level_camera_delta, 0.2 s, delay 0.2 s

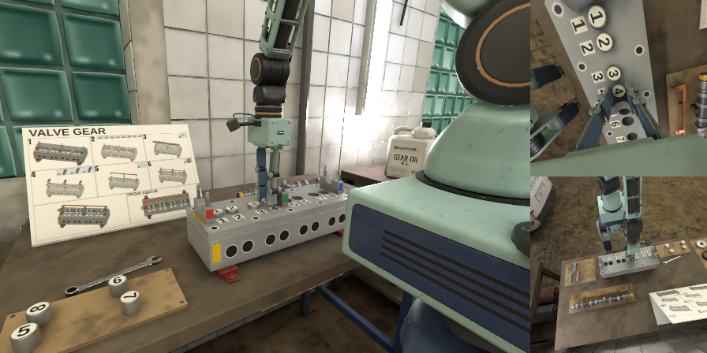R 9 213 613, 0 100 0, -54 0 84, 29. Base. Camera 1159, 1 27 96, 100 -2 0

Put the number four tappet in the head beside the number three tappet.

R500503500500500500491
